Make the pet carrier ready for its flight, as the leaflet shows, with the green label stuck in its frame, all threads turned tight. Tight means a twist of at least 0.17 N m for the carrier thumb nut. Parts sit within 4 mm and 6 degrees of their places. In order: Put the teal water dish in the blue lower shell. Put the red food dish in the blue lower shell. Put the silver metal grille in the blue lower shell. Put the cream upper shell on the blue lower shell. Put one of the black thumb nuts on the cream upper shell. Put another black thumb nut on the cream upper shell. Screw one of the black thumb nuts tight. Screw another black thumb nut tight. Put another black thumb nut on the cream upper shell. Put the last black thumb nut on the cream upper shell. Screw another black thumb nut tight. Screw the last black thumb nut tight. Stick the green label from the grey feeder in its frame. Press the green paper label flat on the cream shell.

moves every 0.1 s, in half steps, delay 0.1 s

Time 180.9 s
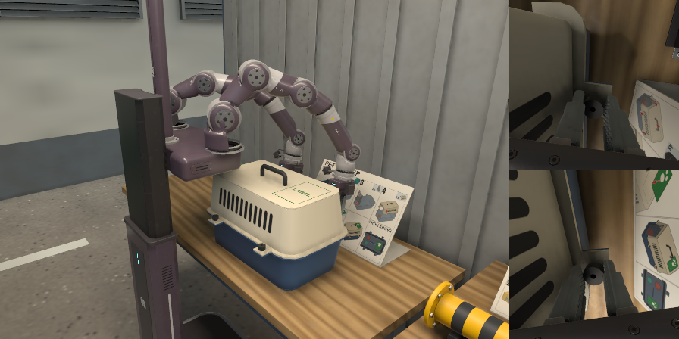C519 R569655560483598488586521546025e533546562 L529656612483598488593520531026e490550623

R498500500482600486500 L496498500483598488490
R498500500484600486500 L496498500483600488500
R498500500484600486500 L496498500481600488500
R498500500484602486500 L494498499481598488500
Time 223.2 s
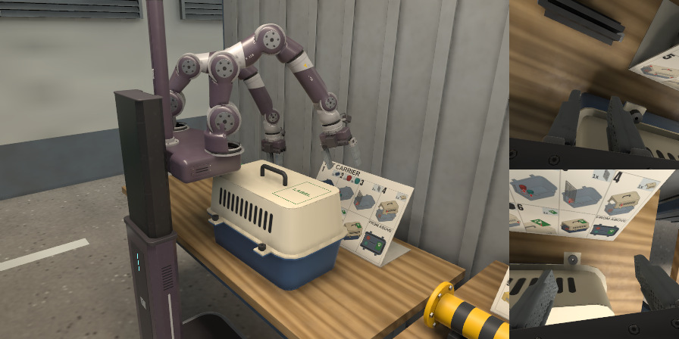C519 R574609562533594497577471443094e507505558 L517639642514599501578489438034e470523638

Re500498500 L452504575507476475500e454494532
L451508572507476473496
R496498500 L449510570505476472500
L449512572505476472500
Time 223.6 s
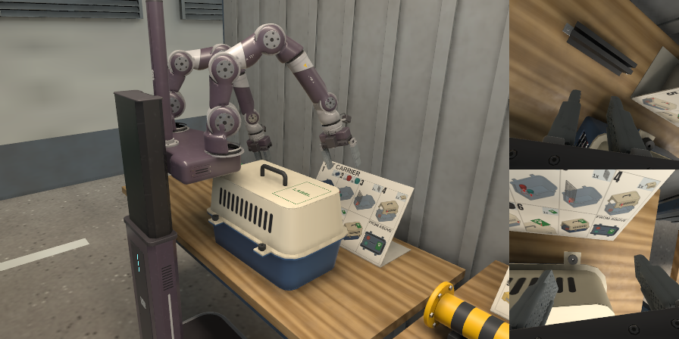C519 R574609562533594497577471443094e507505558 L507640657533594510584476452030e461522644

L447518570505476472500
L447520568503476472500
L445522566503476472500
L444524563503476472500
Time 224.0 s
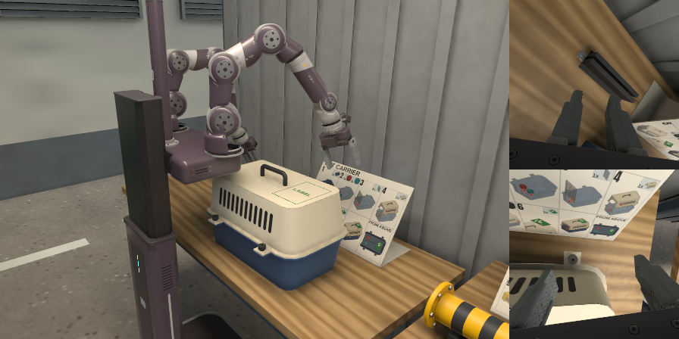C519 R574609562533594497577471443094e507505558 L496644672549585519585459466030e455528655

L444526563501476472500
L442528563501476472500
L441530565500476472500
L439534567500476470500
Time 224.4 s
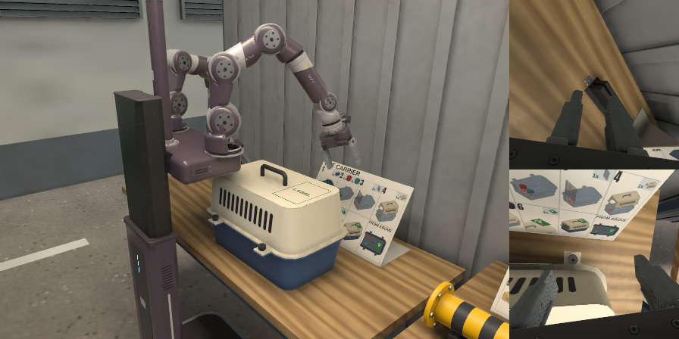C519 R574609562533594497577471443094e507505558 L484650686561574528579442480030e445540670

L437536567500476470500
L437536569498476469500
L434536574496476471500
L434536576496478471500
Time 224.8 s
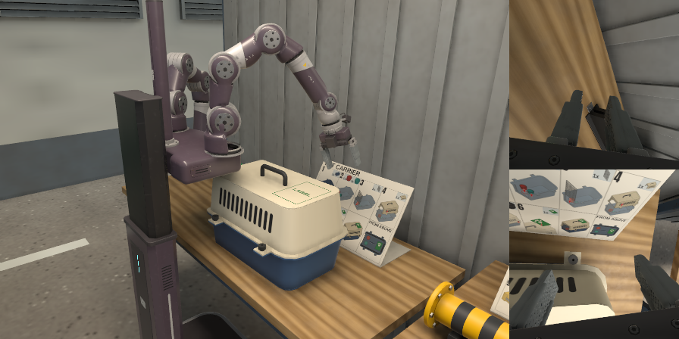C519 R574609562533594497577471443094e507505558 L471657701571559538566425494030e428557683

L436536577498478471500
L436536579497480473500
L435536583495480473500
L437534585495482475500
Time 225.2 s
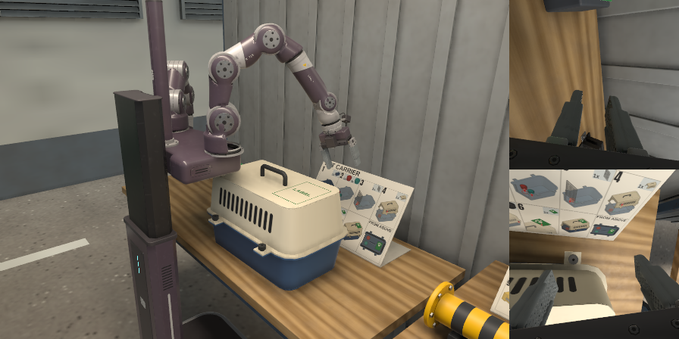C519 R574609562533594497577471443094e507505558 L457665718576545548548413505030e411573689

L441532587495484477500
L444530590495484477500
L453526585497486479500
L462520578498488484500
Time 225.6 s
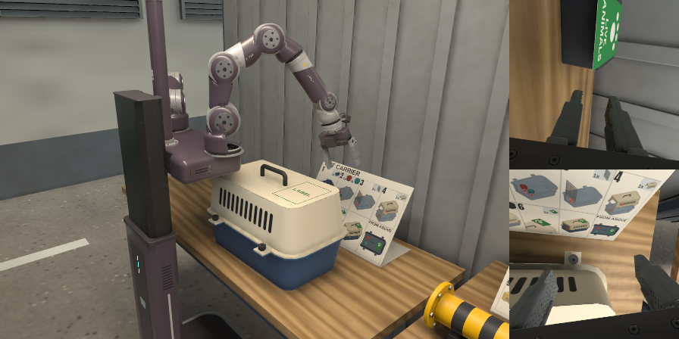C519 R573609562533594497577471443094e507505558 L445673737577532554530406513030e401589691

Re500498500 L476514563498492488500e493552491
L488508547497494492500
L497502526
hold
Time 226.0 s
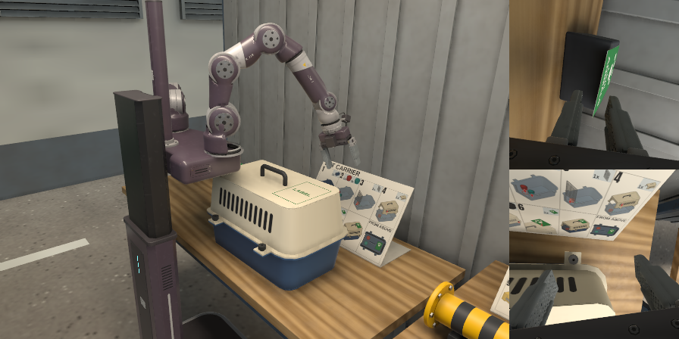C519 R574609562533594497577471443094e507505558 L440676749578526557521404516030e400597690

L500496502502498500500
hold
hold
hold
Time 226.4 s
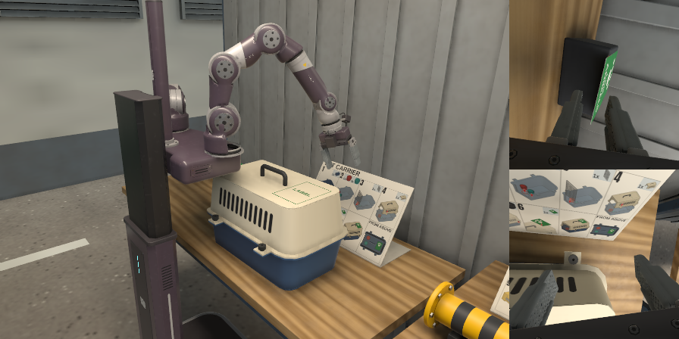C519 R574609562533594497577471443094e507505558 L440676750577526558520403516030e400597690

R500500496 L502498498
R503500494
L502498498
hold
hold
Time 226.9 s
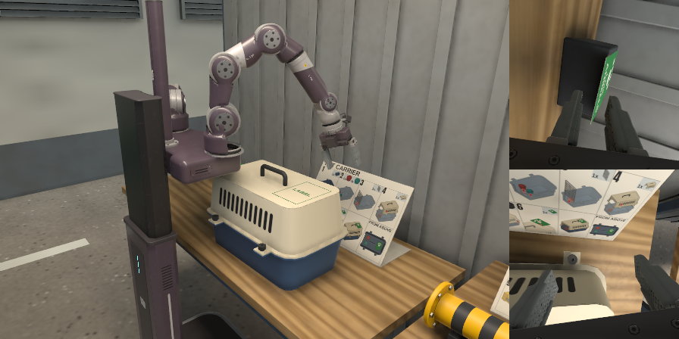C519 R574609562533594497577471443094e508505558 L441676750577526558521403516030e401597690

L507498507
L516496516
L522498517
L520500515
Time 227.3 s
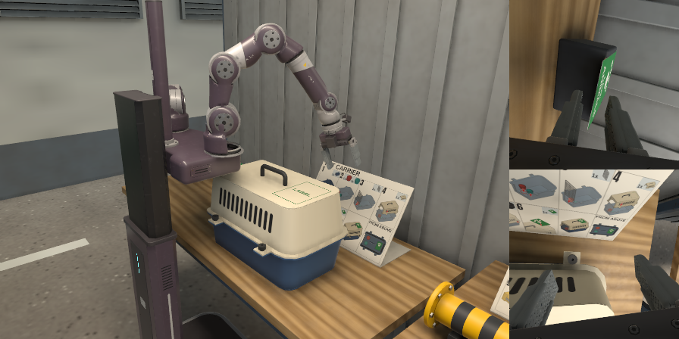C519 R574609562533594497577471443094e507505558 L444676753577526558520403516030e403598691

L517498512
L511496507500500500470
L508496503
L504498502
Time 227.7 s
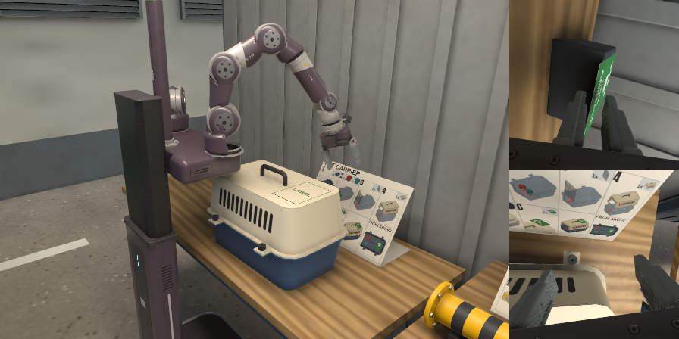C519 R574609562533594497577471443094e507505558 L447675755577526558520403516001e405598691

hold
hold
hold
hold
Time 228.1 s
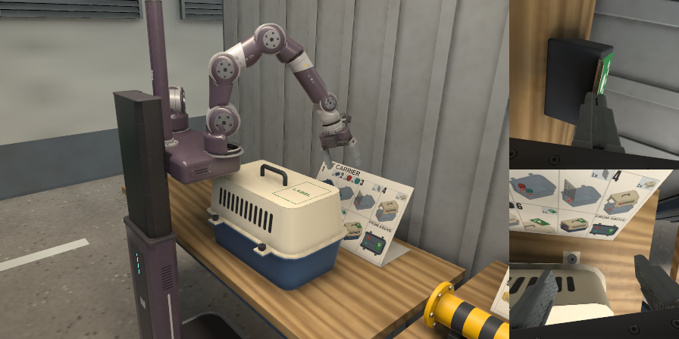C519 R574609561533594497577471443094e508505558 L447675755577525558520403515000e405599691

hold
L504486500496498503500
L508468503493498505500
L511452507493500505500
L515444510491500507500
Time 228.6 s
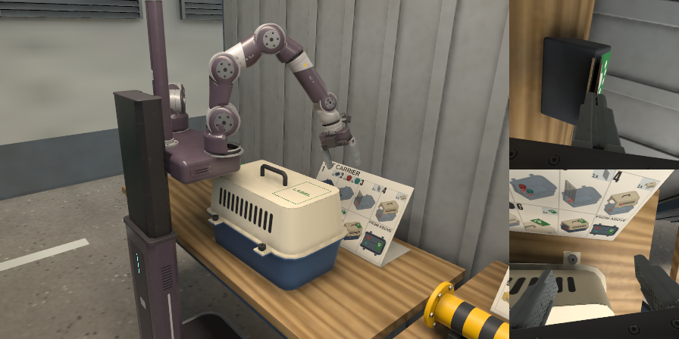C519 R574609562533594496577471443094e507505558 L447671756576529558523404517000e407590694

L513436508491500509500
L509426505491500511500
L515422510491500509500
L519418512493500507500
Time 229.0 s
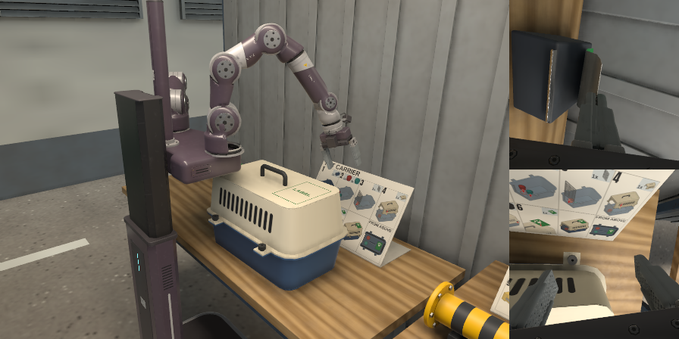C519 R574609562533594497577471443094e507505558 L451657758573539556531408523000e410571696

L515412510495500505500
L512410503
L514416488
L518426470
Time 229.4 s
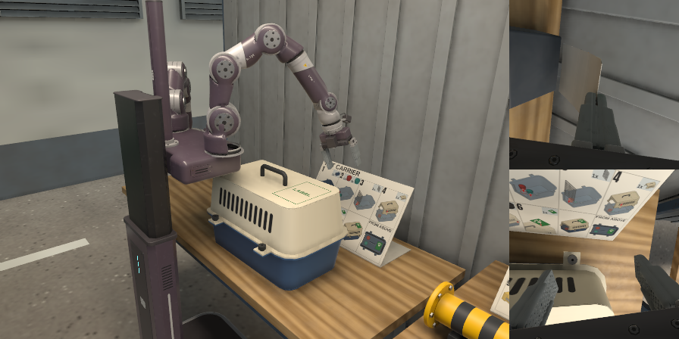C519 R574609562533594497577471443094e507505558 L454639760572543555534410526000e413552693

L524430453
L530436441
L534438436500502498500
L535440434502502496500
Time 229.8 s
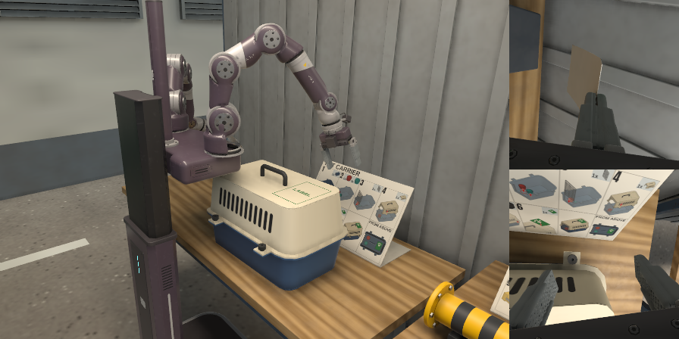C519 R574609562533594497577471443094e507505558 L460625750572543555534410526000e417537685

L536442434502500496500
L538444434
L542446435
L546448435502500498500
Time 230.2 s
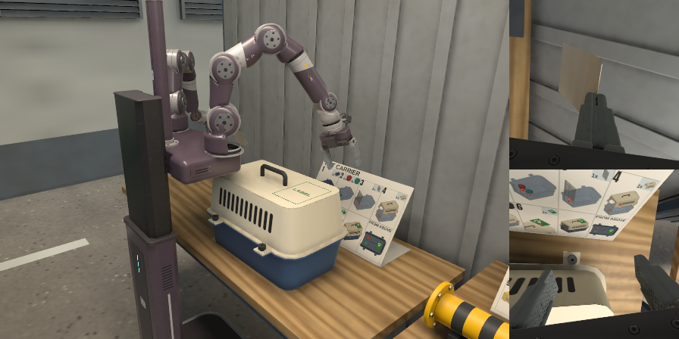C519 R574609562533594497577471443094e507505558 L468613736572541556532409525000e422525673

L550452436
L552454438e527460449
Re498502500 L556452442502500498500e529454461
L555448448
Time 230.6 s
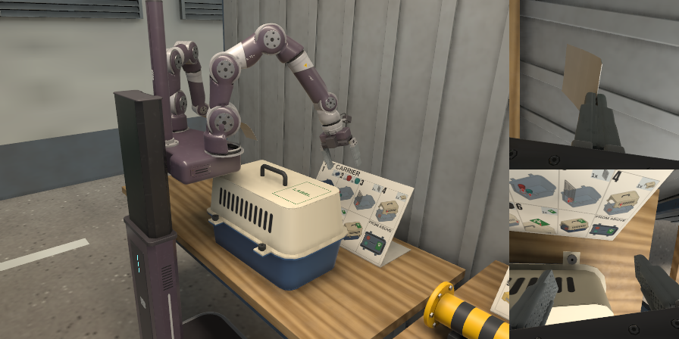C519 R574609561533594497577471443094e508505558 L480602723572540557531408524000e428516662

L548438458502500500500
L538424469
L525416479500500500500
L514414488
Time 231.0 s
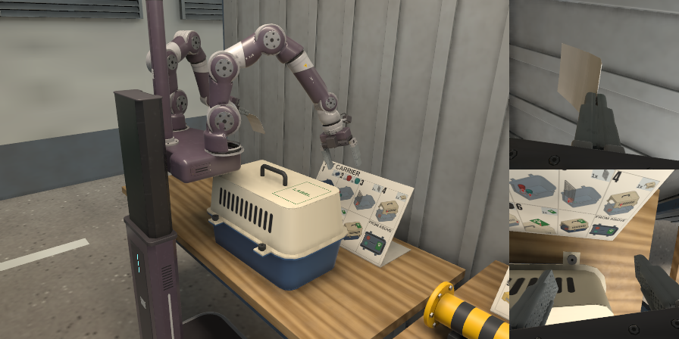C519 R574609562533594497577471443094e507505558 L489588715571539558531408524000e428506649

L507426495
L502448498
L500474500
hold
